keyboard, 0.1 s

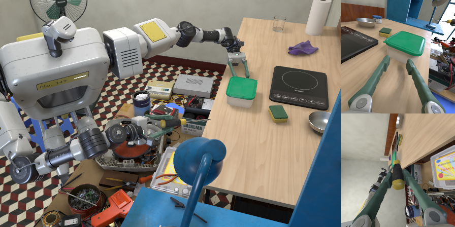R -11 842 997, 77 24 59, 1 92 -39, 28. L 377 946 1506, 10 30 -95, -99 0 -10, 50. Camera 988, 0 62 78, 100 0 0

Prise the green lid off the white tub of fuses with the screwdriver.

R> x28 L> d2 f2 s3 e1
